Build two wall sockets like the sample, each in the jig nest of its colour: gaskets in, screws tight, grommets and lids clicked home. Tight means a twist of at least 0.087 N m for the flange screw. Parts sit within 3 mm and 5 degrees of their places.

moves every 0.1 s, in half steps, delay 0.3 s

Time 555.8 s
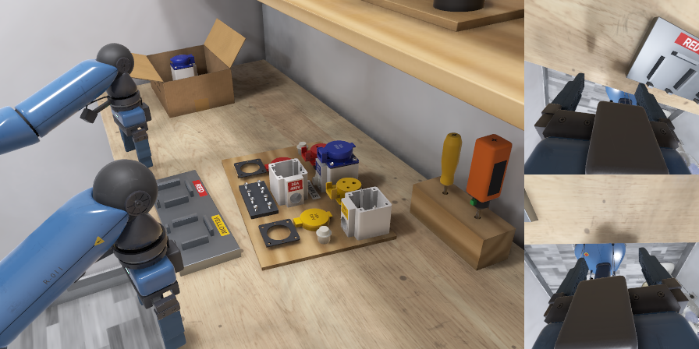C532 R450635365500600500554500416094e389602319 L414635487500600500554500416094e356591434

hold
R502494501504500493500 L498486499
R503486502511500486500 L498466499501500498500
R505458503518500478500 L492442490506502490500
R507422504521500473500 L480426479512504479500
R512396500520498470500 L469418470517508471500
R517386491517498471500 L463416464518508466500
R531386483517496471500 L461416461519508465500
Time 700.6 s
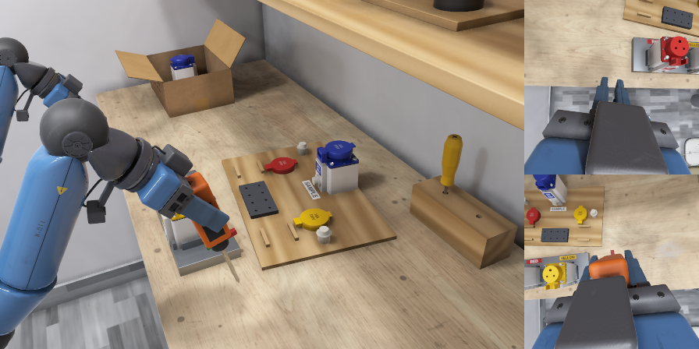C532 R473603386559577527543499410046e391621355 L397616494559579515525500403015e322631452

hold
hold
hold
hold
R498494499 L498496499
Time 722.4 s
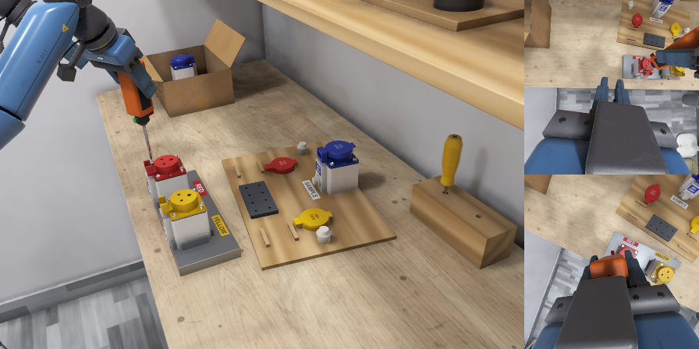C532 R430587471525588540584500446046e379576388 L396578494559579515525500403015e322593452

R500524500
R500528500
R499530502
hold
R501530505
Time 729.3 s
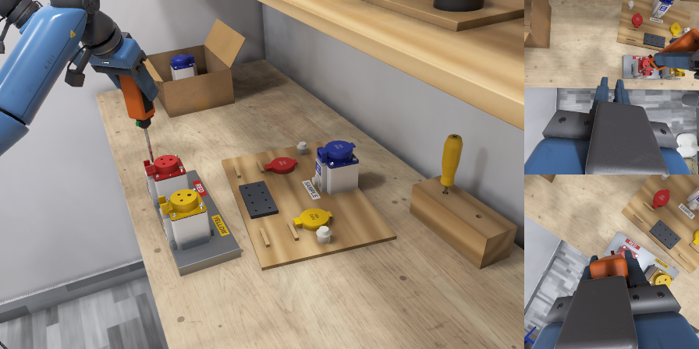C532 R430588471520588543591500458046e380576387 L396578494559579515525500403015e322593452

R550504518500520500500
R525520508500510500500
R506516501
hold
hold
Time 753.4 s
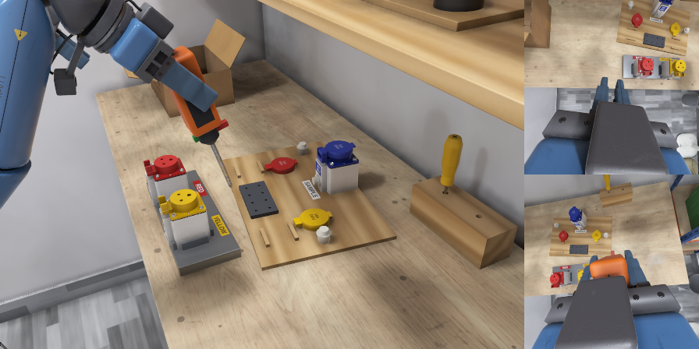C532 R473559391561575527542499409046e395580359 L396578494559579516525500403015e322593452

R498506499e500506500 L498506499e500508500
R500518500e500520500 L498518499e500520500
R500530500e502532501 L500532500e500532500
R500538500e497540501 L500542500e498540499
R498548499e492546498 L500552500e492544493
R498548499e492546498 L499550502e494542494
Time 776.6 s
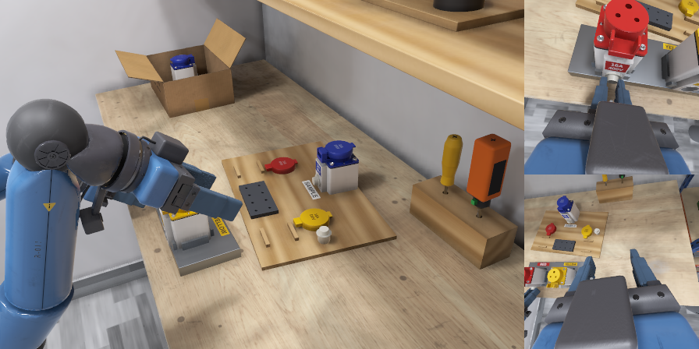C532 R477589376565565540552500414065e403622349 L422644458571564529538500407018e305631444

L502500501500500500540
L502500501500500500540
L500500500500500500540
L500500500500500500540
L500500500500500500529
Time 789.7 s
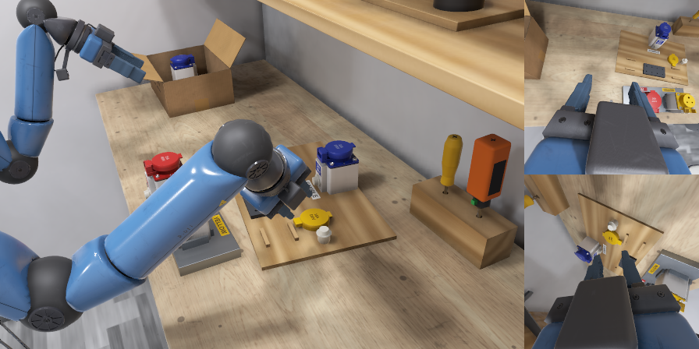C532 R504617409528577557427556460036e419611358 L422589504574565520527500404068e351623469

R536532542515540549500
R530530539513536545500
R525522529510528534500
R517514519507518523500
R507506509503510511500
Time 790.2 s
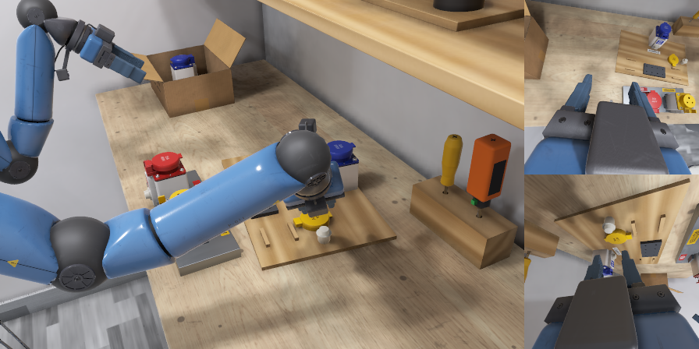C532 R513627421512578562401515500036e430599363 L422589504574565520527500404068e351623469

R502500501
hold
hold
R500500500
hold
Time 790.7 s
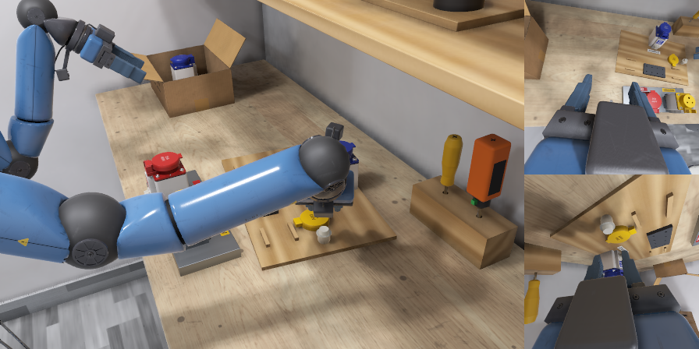C532 R516630425508577564401500513036e435591365 L422589504574565520527500404068e351623469

R501508503
R501522503
R501534503
R501540503
R500540500
R500536500
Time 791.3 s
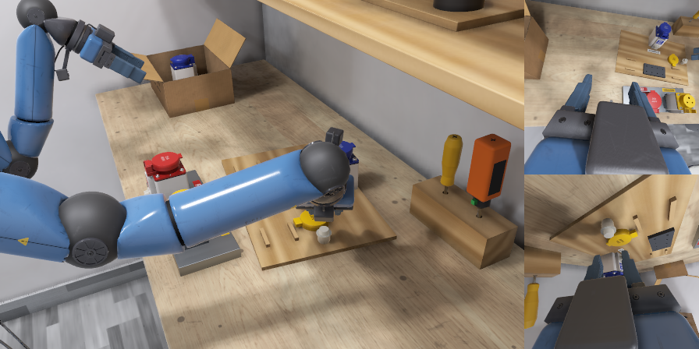C532 R517634426508577564401500513036e435591366 L422589504574565520527500404068e351623469

R500524500
hold
hold
hold
hold
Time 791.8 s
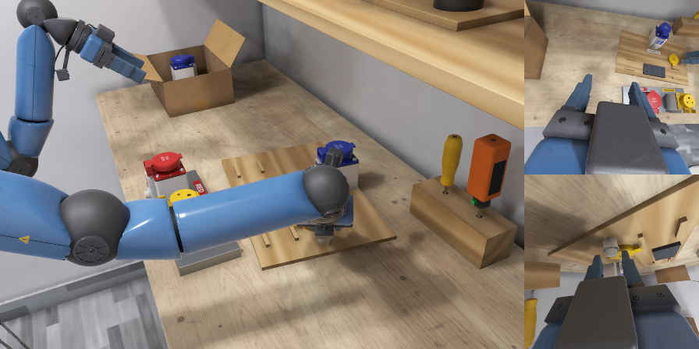C532 R517643426508577564401500513036e436591366 L422589504574565520527500404068e351623469

R498500499502500501474
hold
R501500498500500500500
hold
hold
hold
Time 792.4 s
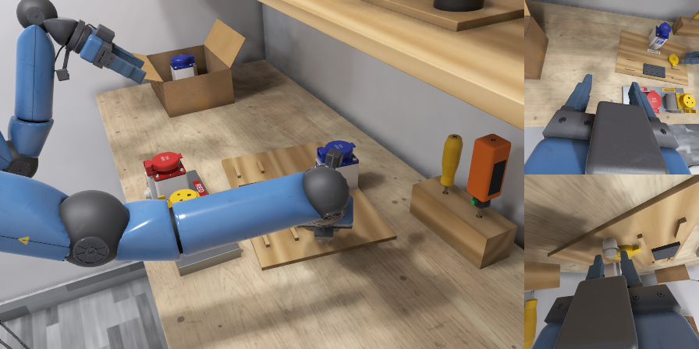C532 R517643426508576564401500513025e436591366 L422589504574565520527500404068e351623469

R497486501
R496466500499498497500
R482458499495492488500
R460466497491482476500
R441476498490474466500
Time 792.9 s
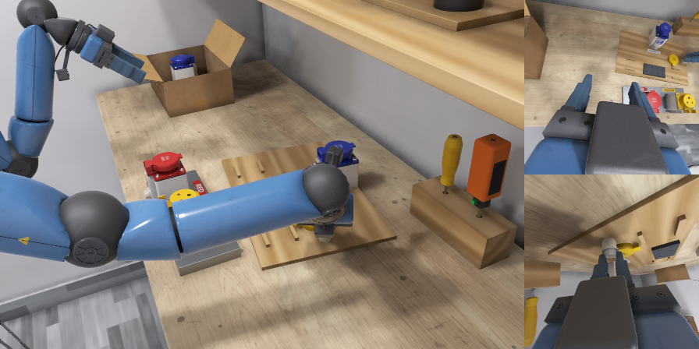C532 R517641426508577564401500512018e435591366 L422589504574565520527500404068e351623469

R429478498486468457500
R423478496482464452500
R419478496482462452500
R418478498480462451500
R418480498477462452500
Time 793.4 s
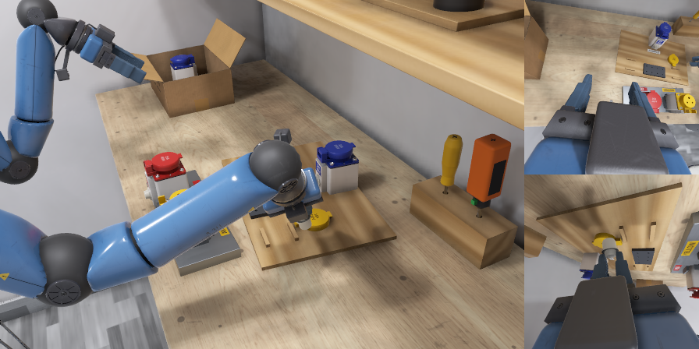C532 R503632425519579559405530490018e422607365 L422589504574565520527500404068e351623469

R419480496475462453500
R419478496474462454500
R419478496471462455500
R419478496468464456500
R419478496465464456500
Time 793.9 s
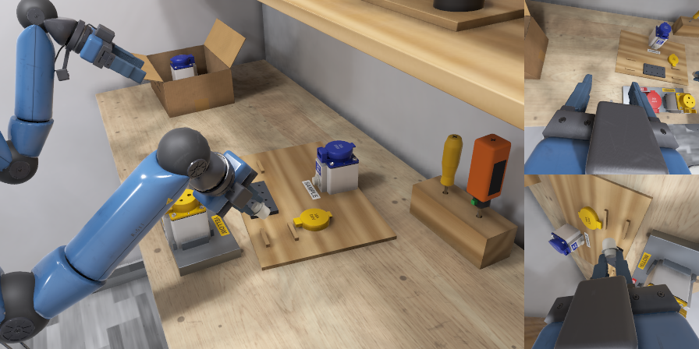C532 R481626423536578552438561451018e401621363 L422589504574565520527500404068e351623469

R419478496464464458500
R419478496463464460500
R420478494461466461500
R420480494460468462500
R420482497459468464500
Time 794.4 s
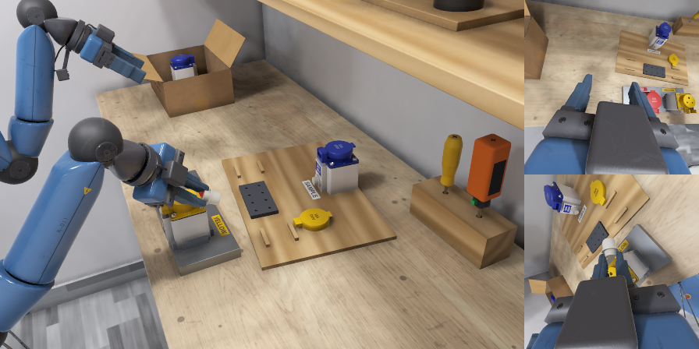C532 R459620422552574543486557419018e383629360 L422589504574565520527500404068e351623469

R420492497456468465500
R426522496459470467500
R435554496466474471500
R458578496477484480500
R480588498489492491500
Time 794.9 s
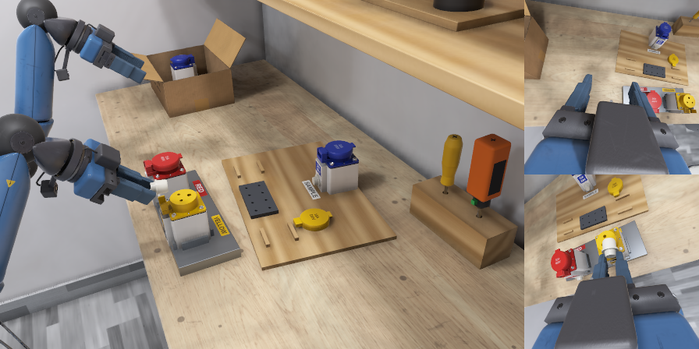C532 R437616421566568533528518406018e369632354 L422589504574565520527500404068e351623469

R495572501
R499548502
R500524500
R498508499
hold
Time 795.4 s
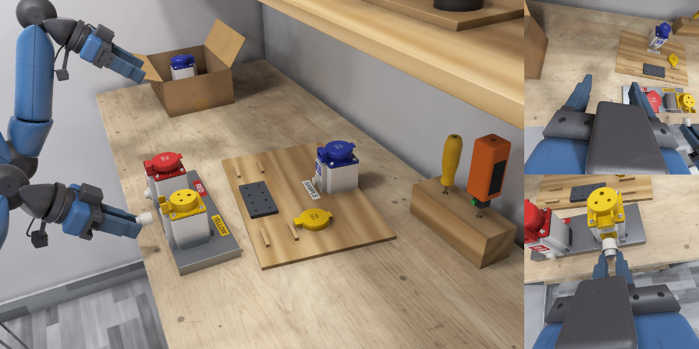C532 R429635420571564530539500408018e359632337 L422589504574565520527500404068e351623469

hold
R502516501
R503534502501502498500
R508536502
R516528505498502499500
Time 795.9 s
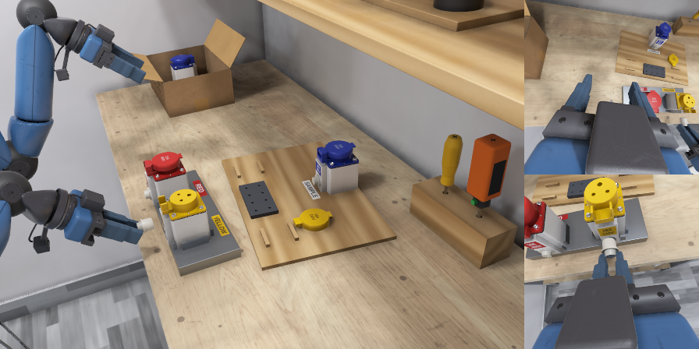C532 R429638420570564530539501408018e358632335 L422589504574564520527500404068e351623469

R521514508
R523502509500500500500
R521498508
R519500507
R519502507
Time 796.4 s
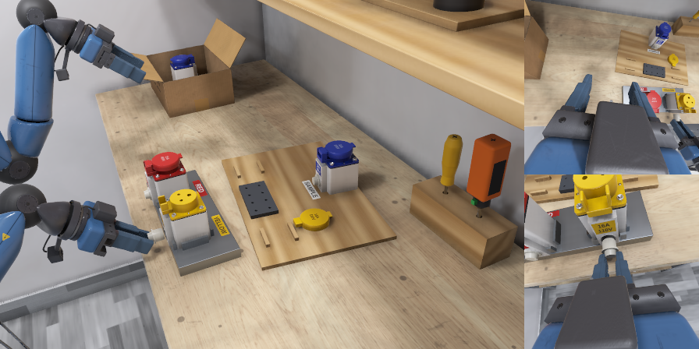C532 R432645422571564529538500407018e358632335 L422589504574565520527500404068e351623469

R519500507
R517502507
R522502510
R523502509
R520504509
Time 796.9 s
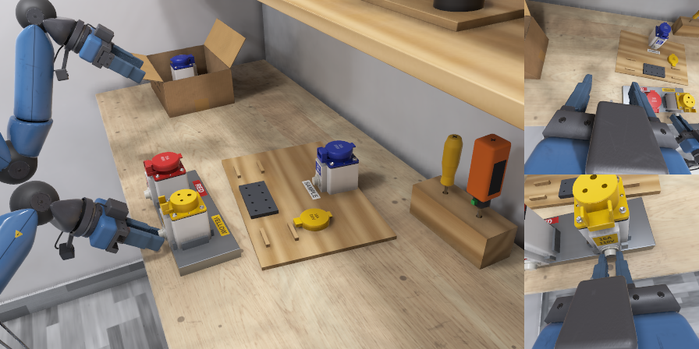C532 R437645423571564529538500407018e359632339 L422589504574564520527500404068e351623469

R509502505
R499500502
R497500501
hold
hold
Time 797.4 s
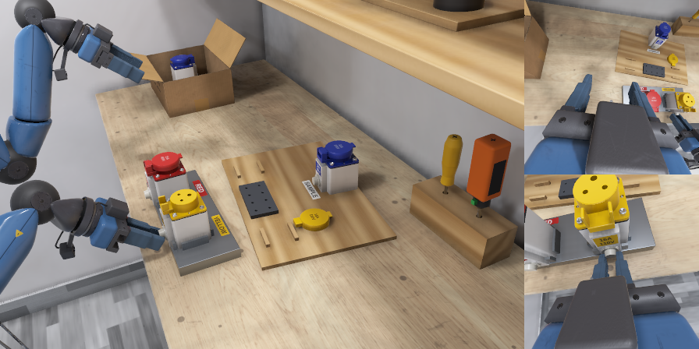C532 R437645423571564529538500407018e360632340 L422589504574564520527500404068e351623469

R500500500500500500540
R500500500500500500540
R500500500500500500540
R500500500500500500540
R498500499500500500539
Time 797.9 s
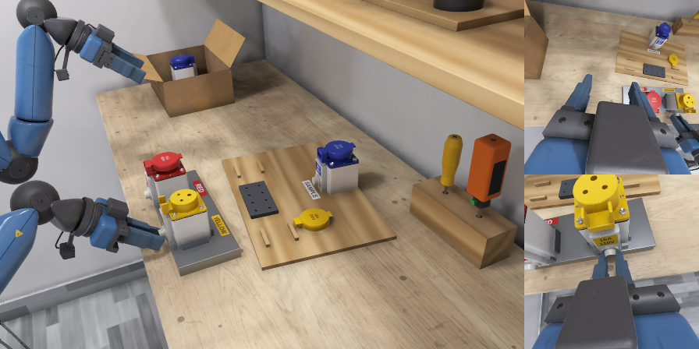C532 R437645423571564529538500407018e360632339 L422589504574565520527500404068e352623469

hold
hold
hold
R500494500
R497474501
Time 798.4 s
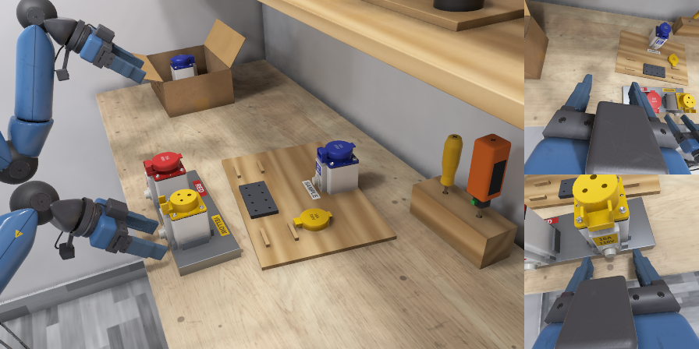C532 R437645423571564529538500407074e359632339 L422589504574565520527500404068e351623469

R494450499
R495422497
R499402497
R521398501500502504500
R547408507498504508500
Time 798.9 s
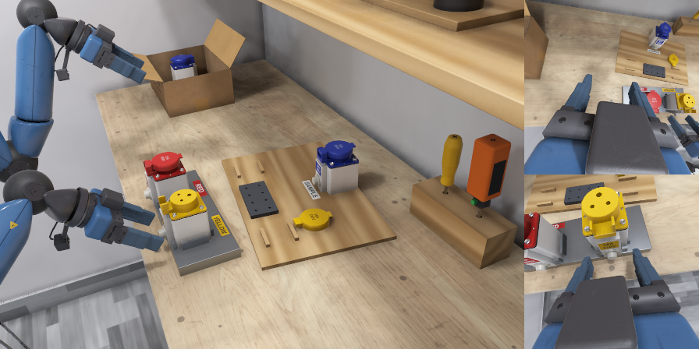C532 R436637423571564529538500407074e360632340 L422589504574565520527500404068e351623469

R578442513497504510500
R601478518496504511500
R610506518495506513500
R609524520496506511500
R607534519496506511500
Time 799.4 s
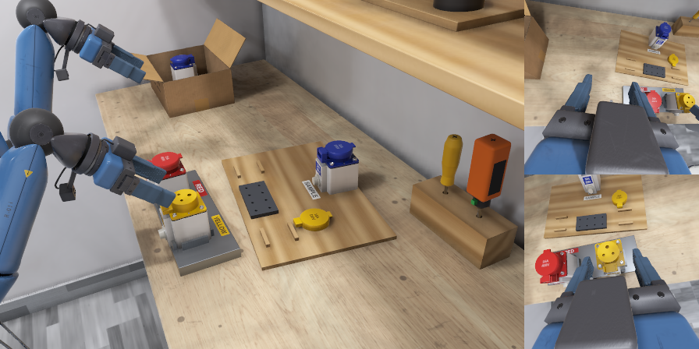C532 R448616425568568526536501407074e372631359 L422589504574564520527500404068e351623469

R604536520497506512500
R604536520498504511500
R606538521497504510500
R606538521496506511500
R604536520497506512500
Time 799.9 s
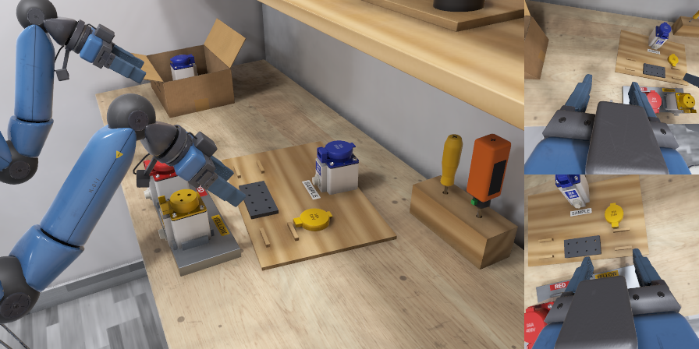C532 R478623430560577520531501405074e392623373 L422589504574564520527500404068e351623469

R600534519498504511500
R589532518498504508500
R568526515499504506500
R545518510500502504500
R520510505499500502500
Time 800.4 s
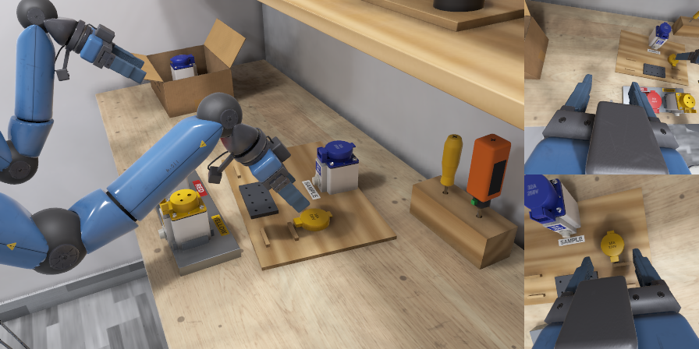C532 R507632436552584515526500404074e412608381 L422589504574565520527500404068e351623469

hold
R499500502
hold
hold
hold
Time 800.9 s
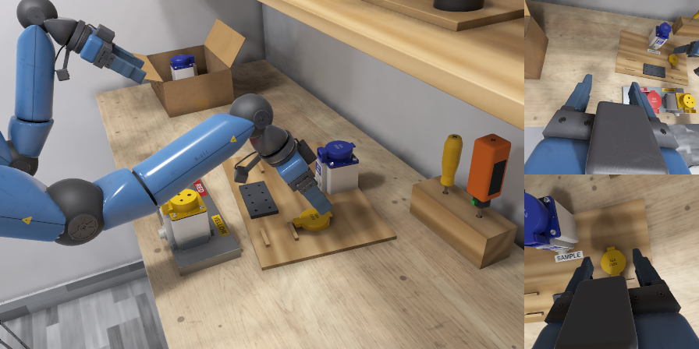C532 R515636437550586513525500403074e421598385 L422589504574565520527500404068e351623469

hold
R499516502
R501532503
R499542502
R500542500
R500538500
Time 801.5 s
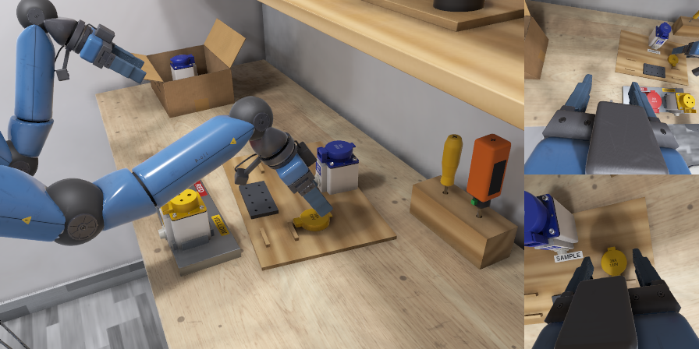C532 R515638438550586513525500403074e421598385 L422589504574565520527500404068e351623469

R500530500
R498518499
hold
hold
hold
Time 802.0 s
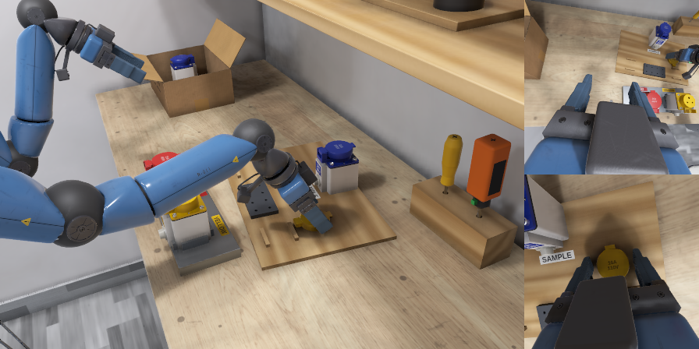C532 R515648438550586513525500403074e420598385 L422589504574565520527500404068e351623469

R500500500500500500477
hold
R500498500
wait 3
R498496499
R496476500
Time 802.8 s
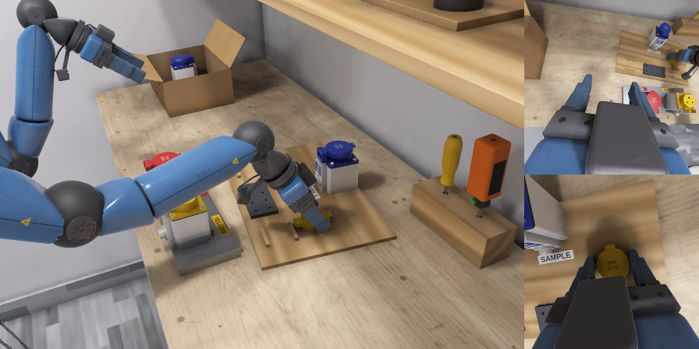C532 R515648438550586513525500403060e420598385 L422589504574565520527500404068e351623469

R489456498
R461446495500498500500
R426448491499496502500
R405448488500494500500
R397448486500494500500
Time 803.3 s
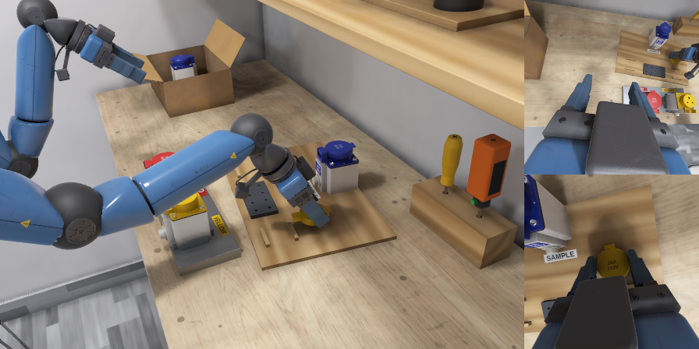C532 R514643438550586513525500403060e420599384 L422589504574565520527500404068e351623469

R394450486499494502500
R394450486499494502500
R396452487500494500500
R396452487500494500500
R394450486499494502500
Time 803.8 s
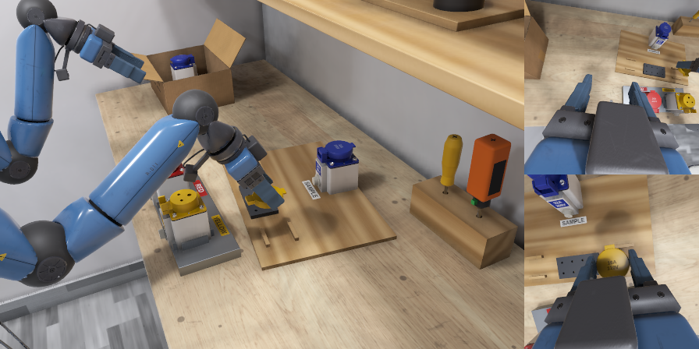C532 R490629435549585516530500405060e405613380 L422589504574565520527500404068e351623469

R399454487499494502500
R417476491
R439502494499498502500
R465524496
R488534497
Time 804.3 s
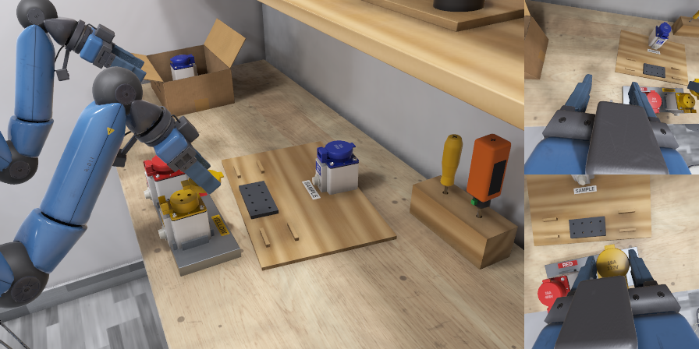C532 R461616431549585519536500407060e393620377 L422589504574565520527500404068e351623469

R498524499
hold
hold
hold
R499502502500498500500
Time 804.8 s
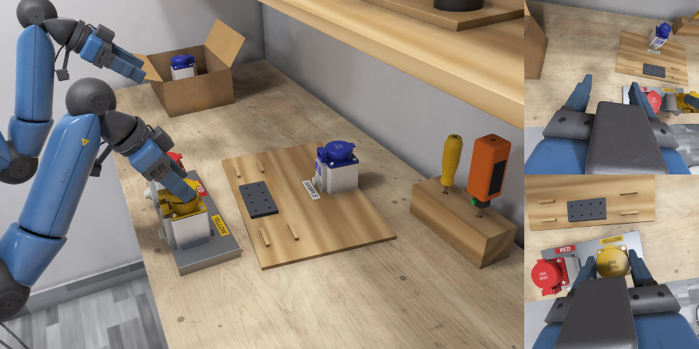C532 R453620430548586519536500407060e387624374 L422589504574565520527500404068e351623469

R499506502
R500510500
R500510500501498498500
R500510500
R500510500
hold
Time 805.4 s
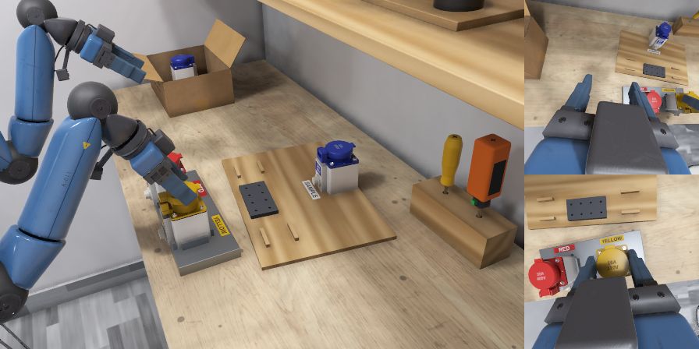C532 R453622430548586519537500407060e386624373 L422589504574565520527500404068e351623469

hold
hold
R498506499
R498514499
R498520499
R500526500
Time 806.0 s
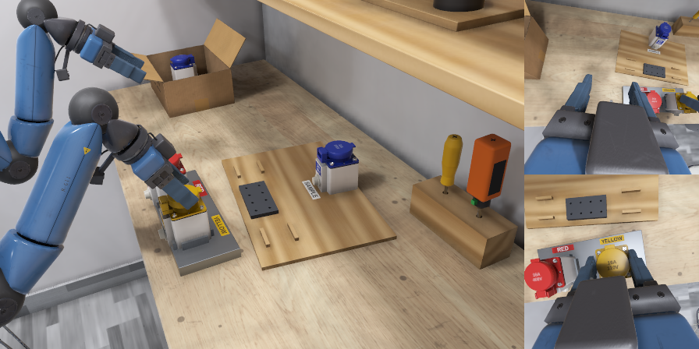C532 R453624430548585520538500408060e385625372 L422589504574565520527500404068e351623469

hold
R498522499497500505500
R498512499
R498502499
R498500499
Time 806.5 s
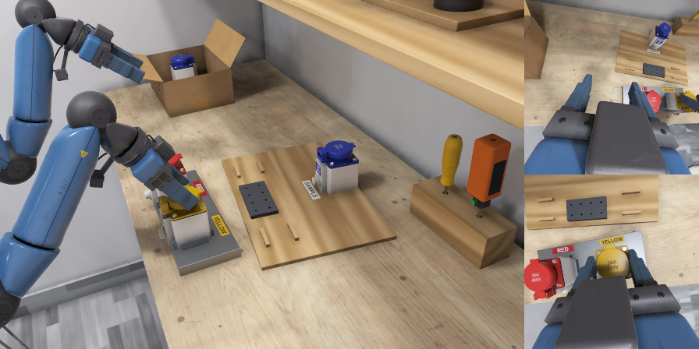C532 R453624430550584521538500407060e384625371 L422589504574564520527500404068e351623469

R498498499
hold
hold
R500498500500500500527 L500500500500502500518
L500500500
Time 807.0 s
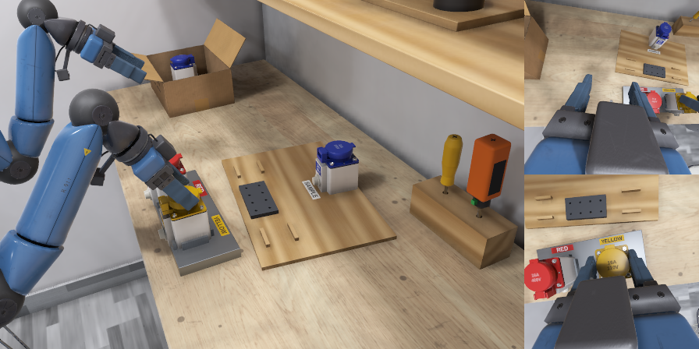C532 R453624430548585520538500407060e385625371 L422589504574565520527500404068e351623469

hold
hold
hold
hold
hold
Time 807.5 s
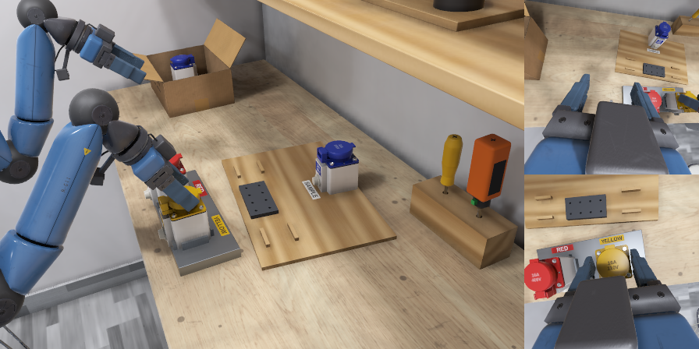C532 R453624430548585520538500407074e385625371 L422589504574565520526500403084e351623469

R501490498
R506472494500498500500
R524458484501490498500
R545452471502480497500
R559448458503474495500
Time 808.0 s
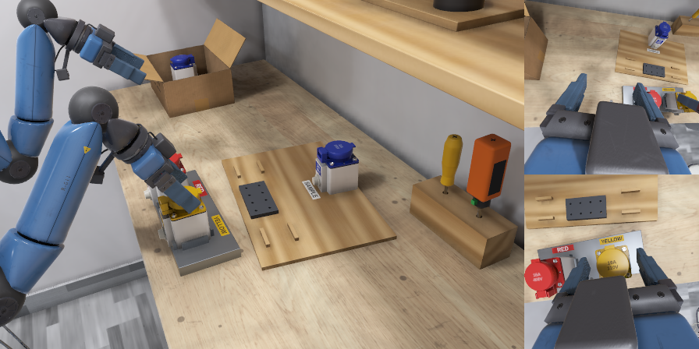C532 R453622430548586520538500408087e386625372 L422589504574565520526500403086e351623469

R565446453503472495500
R564448454503472495500
R559450458504476493500
R547462467503480495500
R531474479500486500500
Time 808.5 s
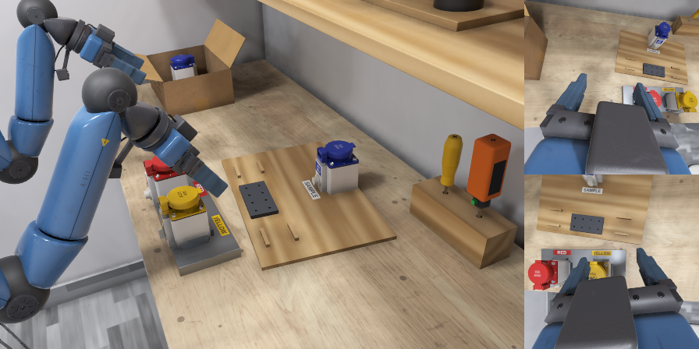C532 R467609420546583532557501418087e397621371 L422589504574565519526500403086e351623469

R516484489
R505494496498498499500
hold
R498500499500500500500
hold
